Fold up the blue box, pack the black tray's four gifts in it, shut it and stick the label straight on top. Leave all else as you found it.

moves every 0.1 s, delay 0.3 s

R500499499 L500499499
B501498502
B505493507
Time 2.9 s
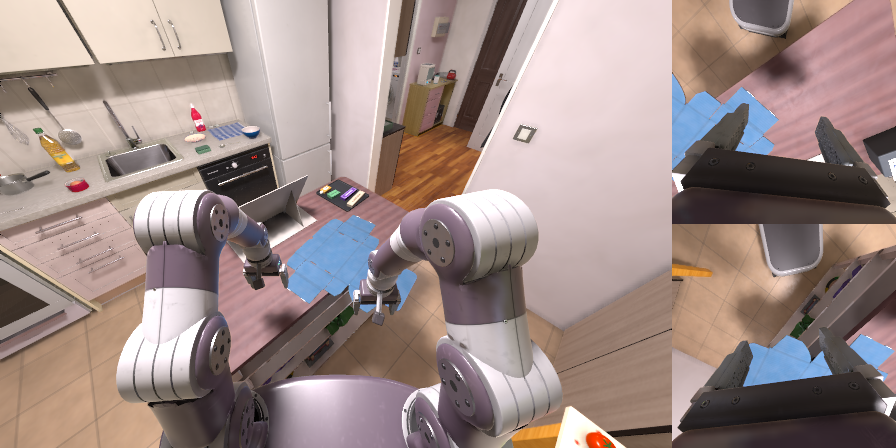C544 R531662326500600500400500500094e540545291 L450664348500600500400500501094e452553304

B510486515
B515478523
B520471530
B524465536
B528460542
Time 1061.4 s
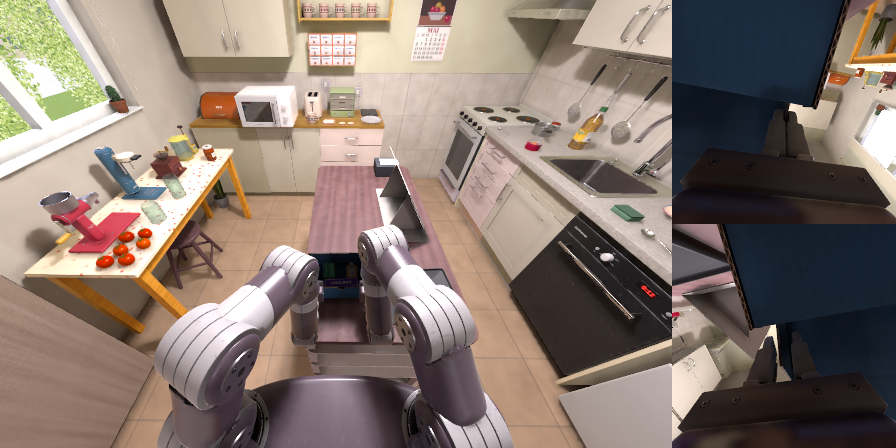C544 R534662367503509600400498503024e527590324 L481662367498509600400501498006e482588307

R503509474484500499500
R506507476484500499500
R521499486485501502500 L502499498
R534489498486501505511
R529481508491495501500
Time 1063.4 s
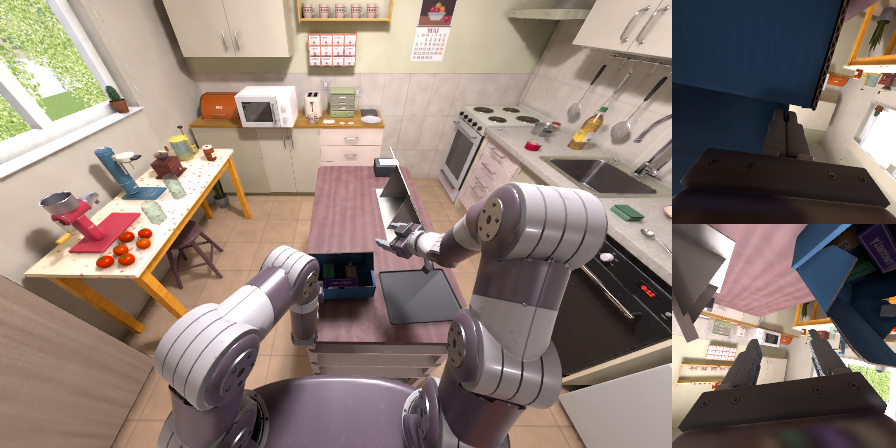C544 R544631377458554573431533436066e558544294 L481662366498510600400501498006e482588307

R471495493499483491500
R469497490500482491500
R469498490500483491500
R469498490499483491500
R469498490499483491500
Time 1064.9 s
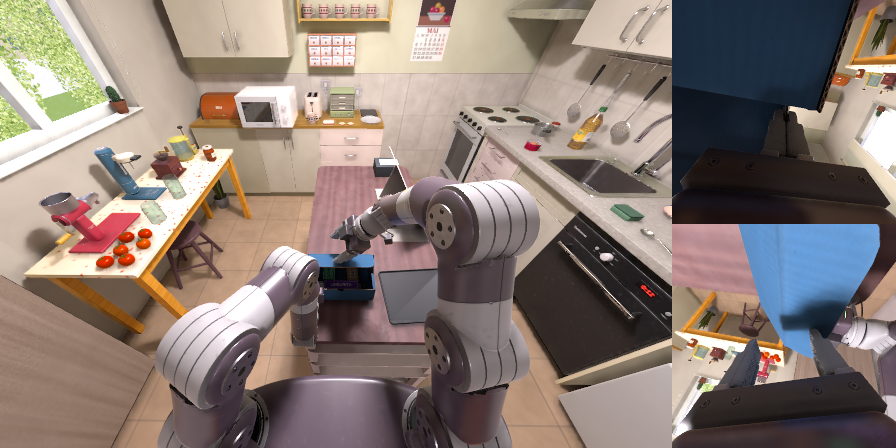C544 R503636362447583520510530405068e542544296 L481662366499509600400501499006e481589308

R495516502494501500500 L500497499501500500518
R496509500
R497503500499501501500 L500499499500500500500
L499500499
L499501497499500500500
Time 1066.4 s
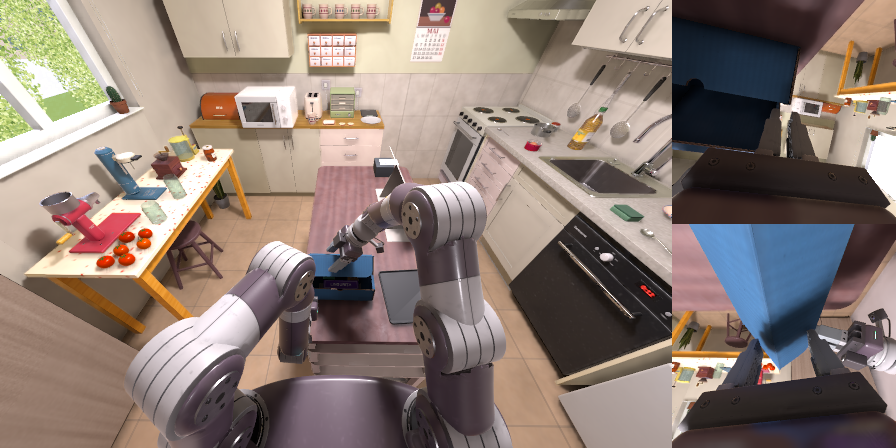C544 R500648363448585507509513401063e539553308 L477668351502536593400500502014e481579302

hold
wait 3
L499499500
hold
hold
hold
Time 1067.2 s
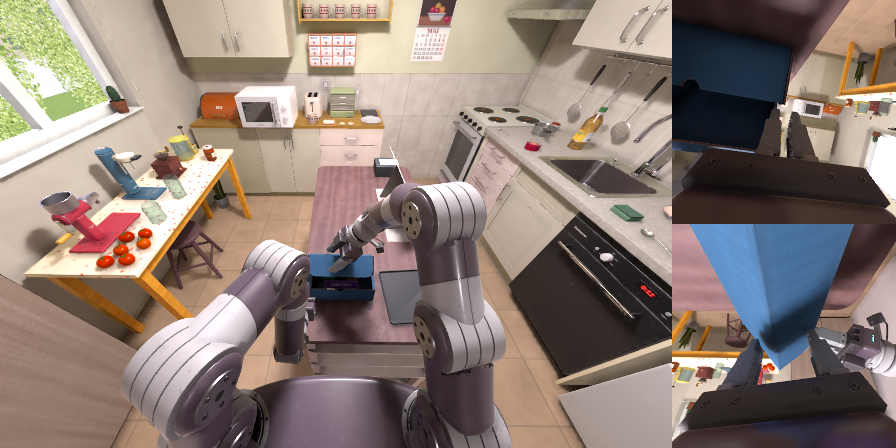C544 R500648363448585507510514401063e539553308 L476668350502536593400500503014e478579303

L499499508500506500486
L499499517500513500500
L497498520500515500500
L498498519500515500500
L500500517500512500500
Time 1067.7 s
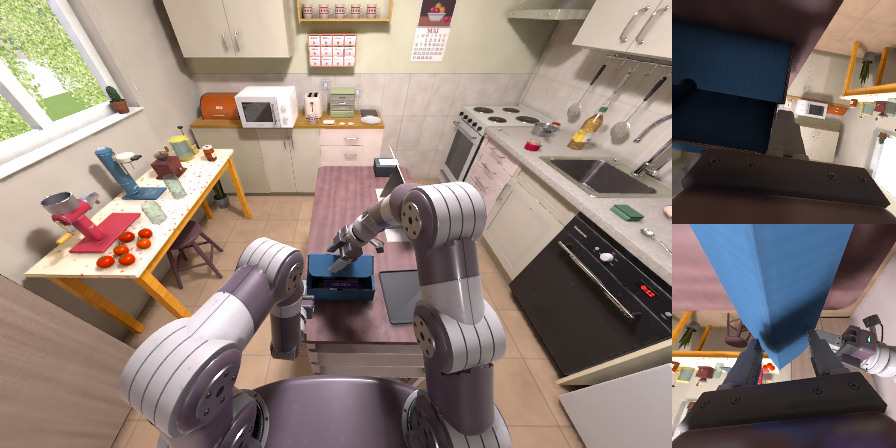C544 R499648363448585507509514401063e539553308 L476667353508536593400500509000e475578304

L503503515500507500500
L503507509500503500500
R500500500501501501500 L502510502
R499503498505504501500
R499507496510508501500 L500504498
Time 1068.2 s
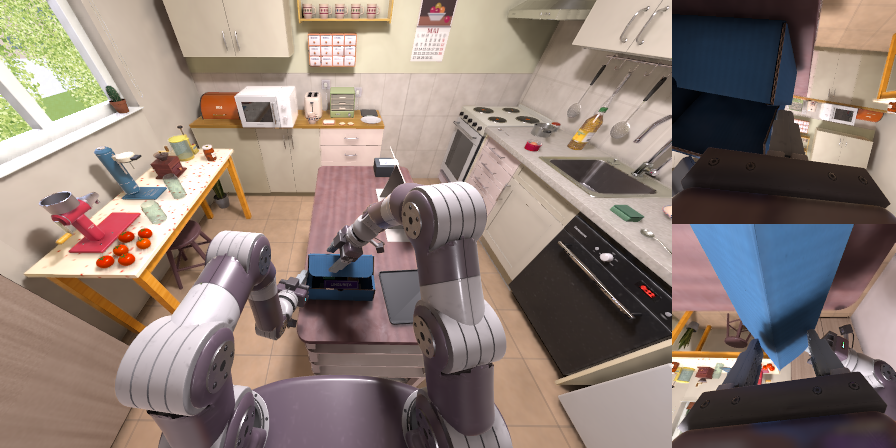C544 R500648363448585507510514401063e540553308 L477668363526536590404500528000e461578310

R500510495511510501500
R501510495512509500492
R501514496514506500500
R502518497516503499493
R503519499515501498500
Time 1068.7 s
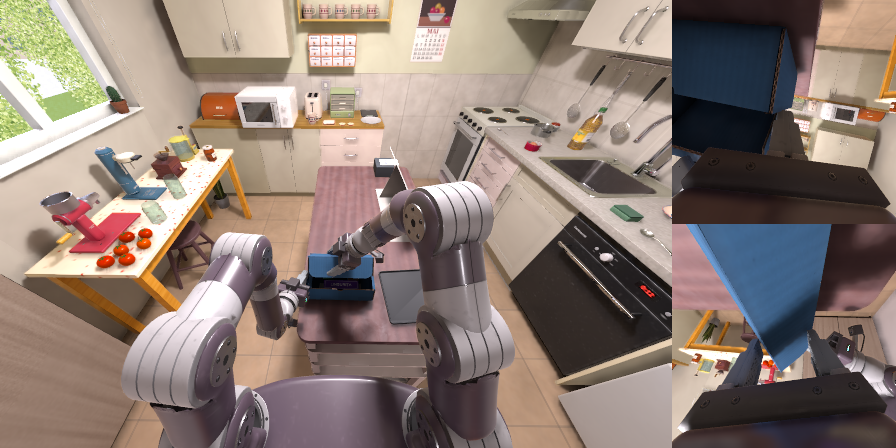C544 R499651362448582523499526404061e539551305 L477670364527535590404500528000e461581312

R503518500512501498497
R503517500
R502517500498501500500
R501514501489501500500
R501511501483501500500
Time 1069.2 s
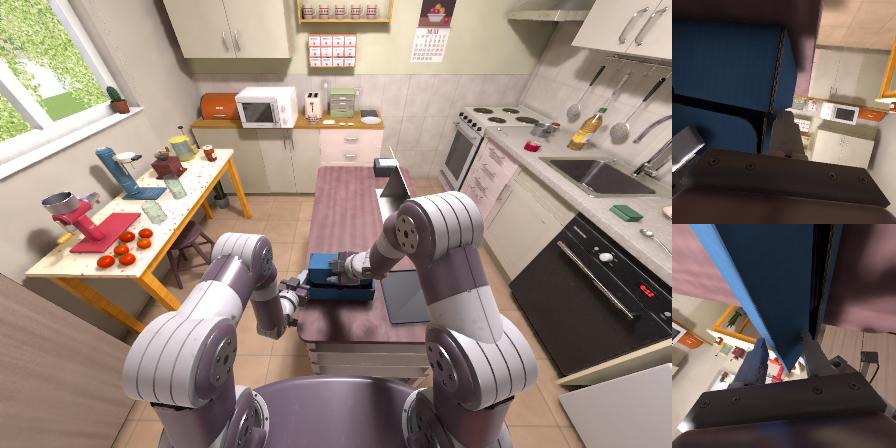C543 R499659360450574544497549413047e537554304 L477670364527534590404500528000e461581313

R501508501484501500500
R501507501487501500500
R501506502488500500500
R501507500489500500532
R500510492492501500500
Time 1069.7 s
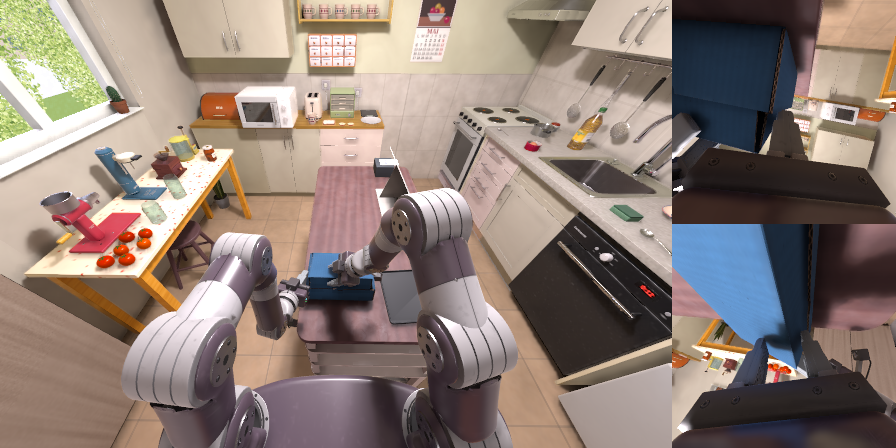C544 R499664358450581529496531405047e537556309 L477670364527534590404500528000e461581312

R500514484495501500532 L499502498
R499514485 L495493497
R500516489498500500500 L489484496498500502500
R500514492 L485482498498497506500
R500513492 L484485501498494510510
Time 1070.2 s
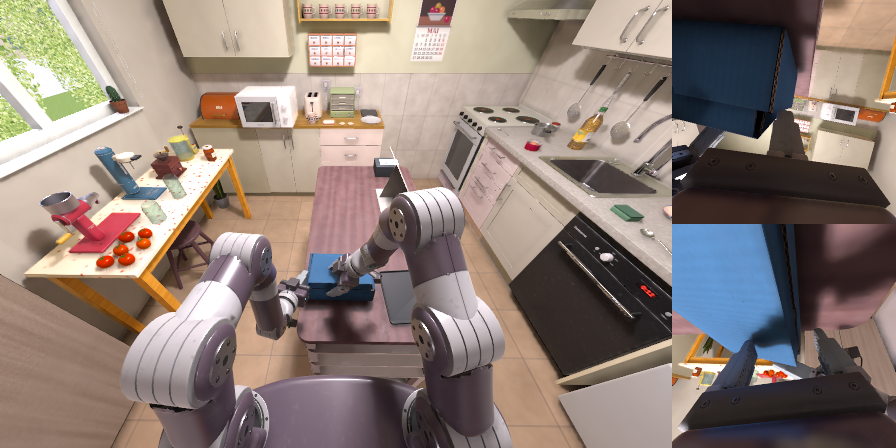C544 R499669355450584519495519402081e536558312 L477669363527535590404500529000e461581311

R500500493 L485491504497493514507
R502484496 L485495505496492516500
R510476506497500499500 L485497506496491516500
R520476514496500498500 L485497506496491516504
R530481521495500497500 L486497506496491516500
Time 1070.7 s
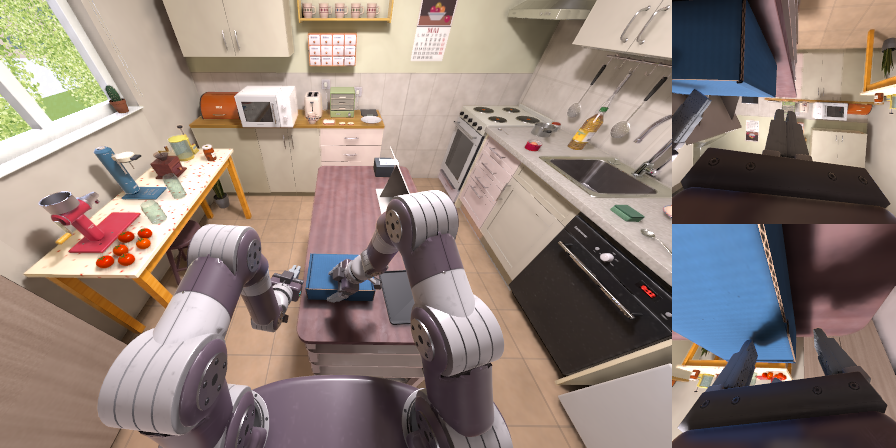C544 R500671352450585518495518402080e536560313 L469663364513543590403485521004e459570305

R535486524495500496500 L486497505496491516503
R538487526495500495500 L485497505496491516500
R538487526495501494500 L485496505496491516500
R537487526495501494500 L485496505496491516500
R535487525495500495500 L485495504496491516504
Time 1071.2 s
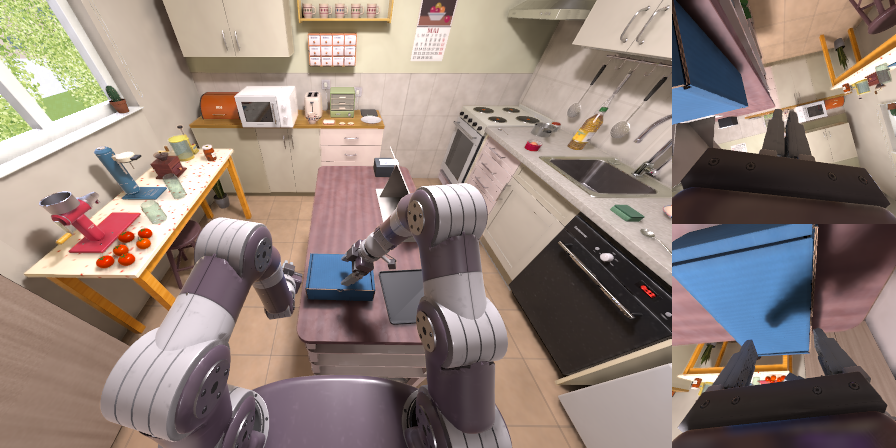C544 R513661362454588512496511401080e543556311 L461662367486549586409459509008e465566304

R531489521496500496500 L485495504496491517500
R524492516497500497500 L485495504496491517500
R513495508 L485496504496491516500
L485495504497491516504
L485494504497492516500
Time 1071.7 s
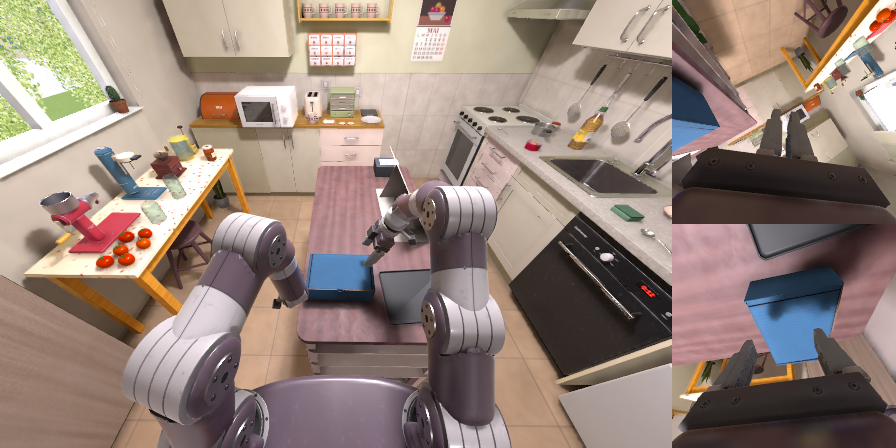C544 R532655375462592504496502400080e551559316 L453659370459547578425434500012e470566306

R499499499 L486494504496492516500
L486494504496491516500
L486494504497491516503
L486494503497492516500
L486493503496492516500
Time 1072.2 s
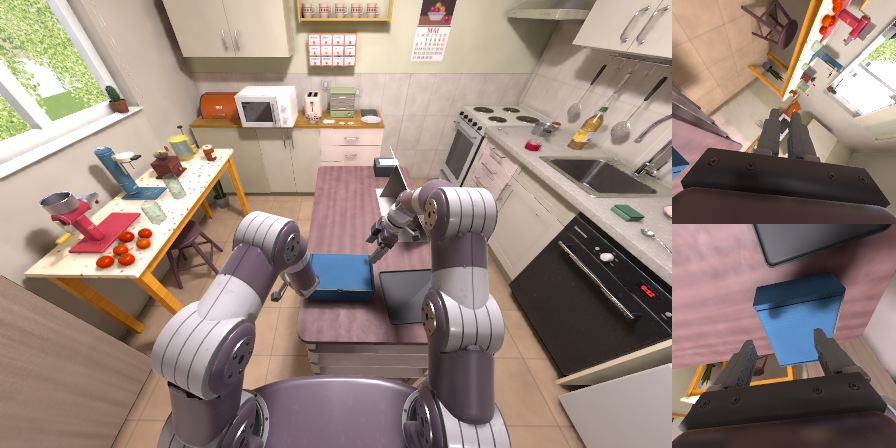C544 R534654376463593503496502400080e552561317 L445657373435536567448415496016e474570312

L487493504496492516500
L487493504497492516504
L487493503497492516500
L488493503497492515500
L490494502497493513500
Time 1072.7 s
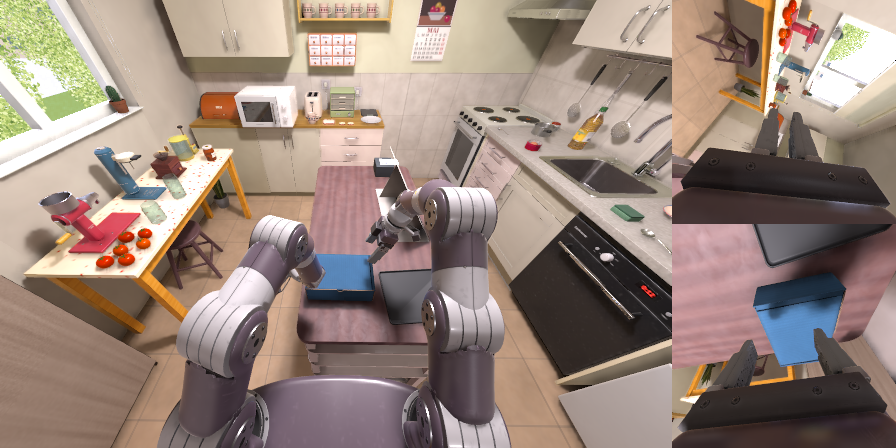C544 R534654376463593503496502400080e552561317 L438654376418518554476403496023e477579319

L492495502498495510500
L495497500499497506500
hold
L500499499
hold
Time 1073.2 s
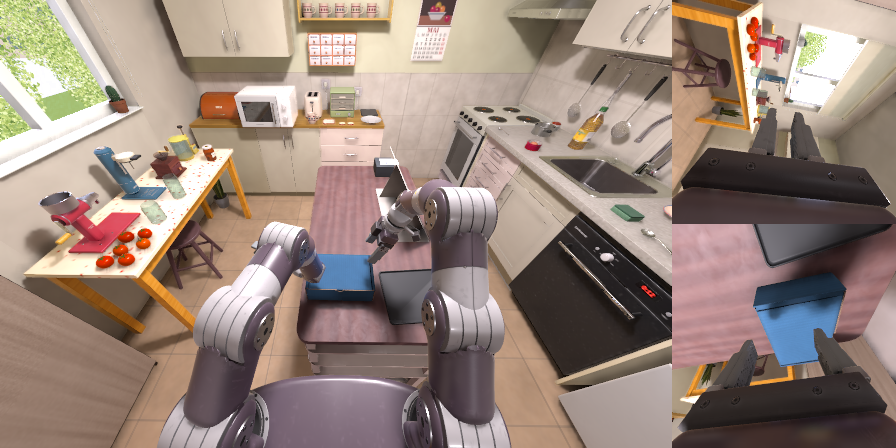C544 R534654376463593503496502400080e552561317 L432651378409501542499400500023e476588324

hold
hold
R499499499
R498499499
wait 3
B500499500
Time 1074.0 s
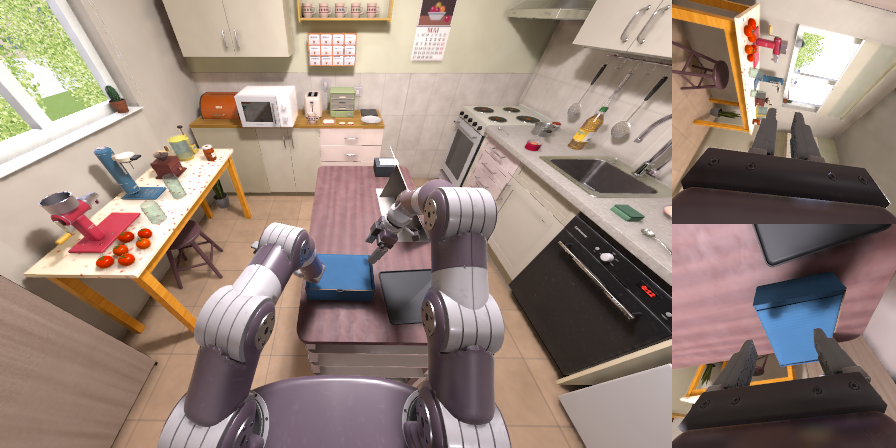C544 R534654376463593503496502400080e552561317 L432651378409500542500400500023e476589325

B500494500
B499487500
B498480500
B498473500
B498467499
B497461499
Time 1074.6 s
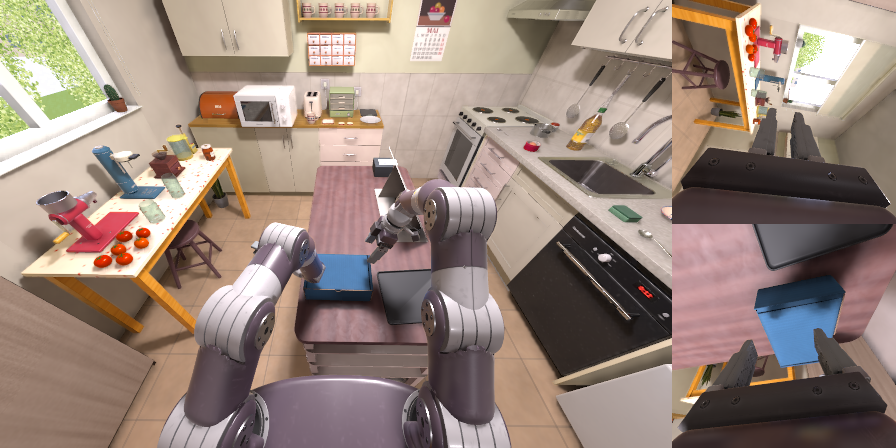C544 R534654376463593503496502400080e552561317 L433651378409500542500400500023e476589325

B497455499
B497450500
B497445500
B496441499
B495437499
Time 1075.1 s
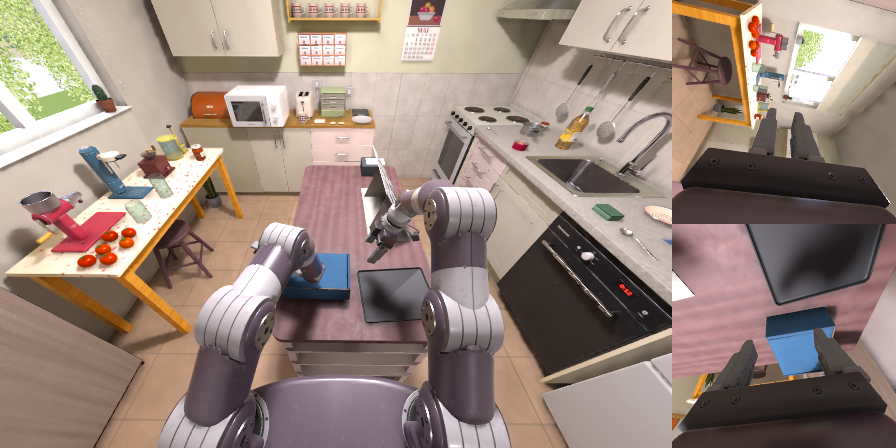C544 R534654376463593503496502400080e550561317 L433651378409500542500400500023e474589325

B495434499
B495431499
B495428499
B495427499
B495427499
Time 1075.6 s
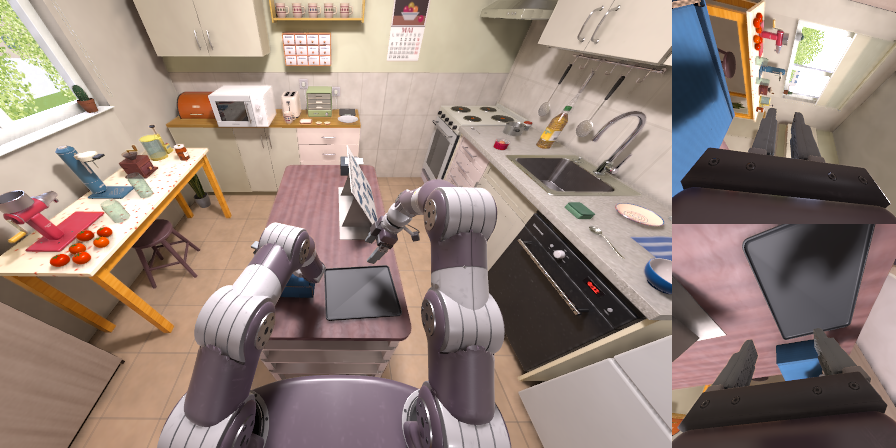C544 R534654376463593503496502400080e549561317 L432651378409500542500400500023e473589325

B495427499
B495427499
B495428499
B495430499
B496433499
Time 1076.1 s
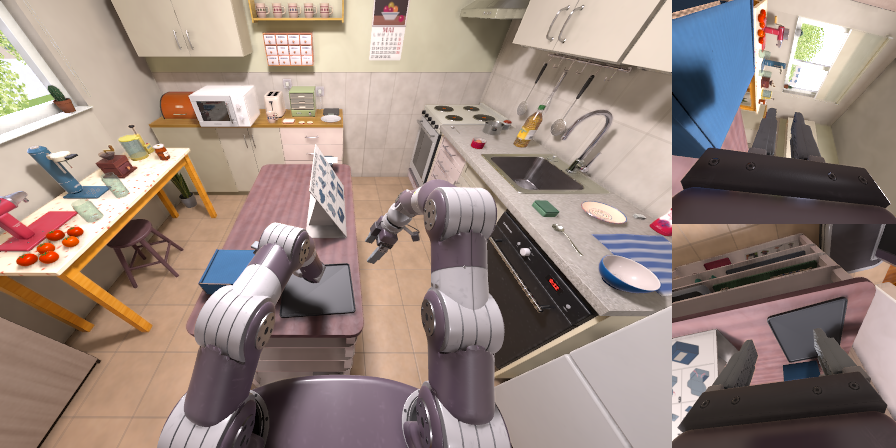C544 R534654376463593503496502400080e548561317 L432651378409500542500400500023e472589325

B496436499
B496439499
B496443499
B497448500
B497454500
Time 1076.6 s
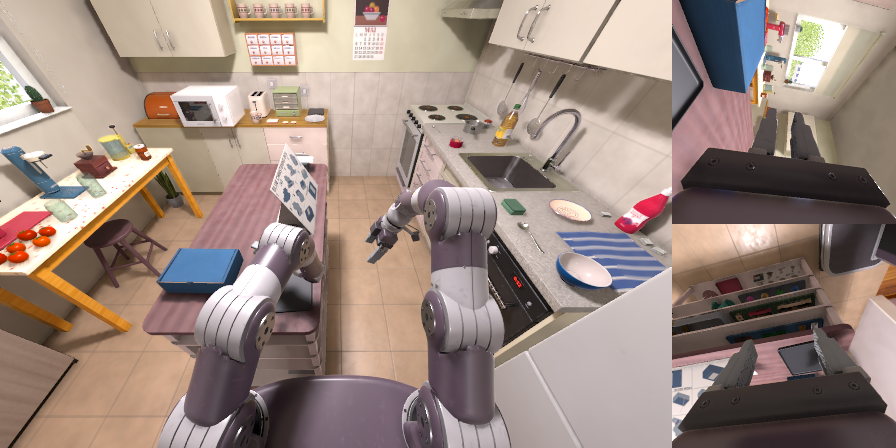C544 R533654376462593503496502400080e548561317 L432651378409500542500400500023e472589325

B497460499
B497465499
B498471500
B499478500
B499485500
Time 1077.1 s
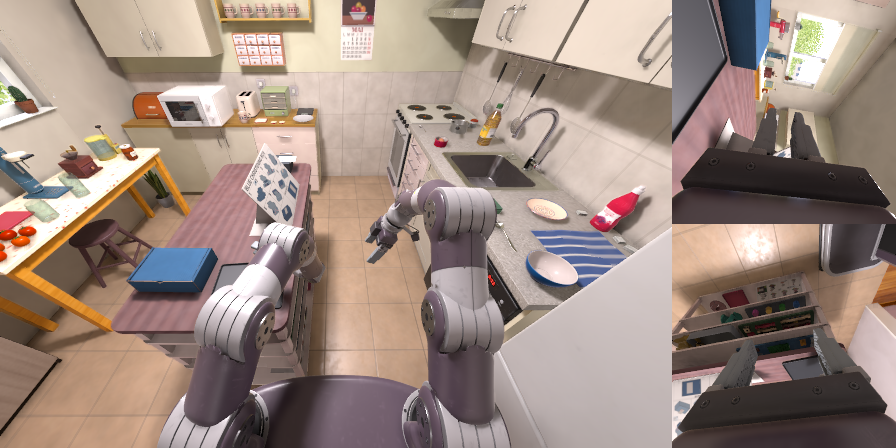C544 R533654376462593503496502400080e549561317 L432651378409500542500400500023e473589325

B499492500
B502495500
B509491500
B519481500
B528470501
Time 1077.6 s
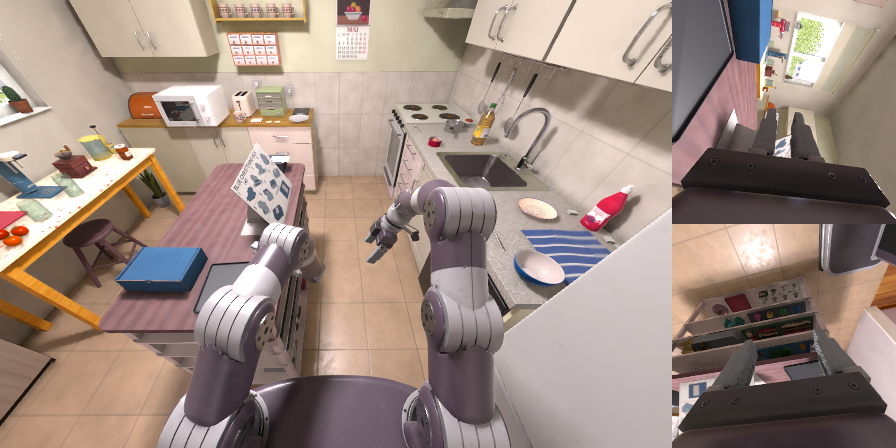C544 R533654376462593503496502400080e551561317 L432651378409500542500400500023e475589325

B536462501
B540458501
B541457500
B539459501
B534465501
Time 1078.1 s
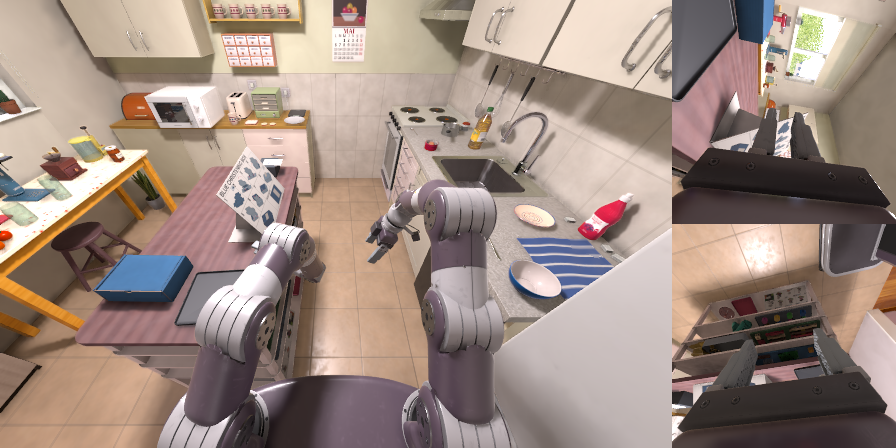C544 R534654377463593503496502400080e550561315 L433651378409500542500400500023e474589323

R498498497 B526473501
B516483500
B507493500
B504499500
B508501500
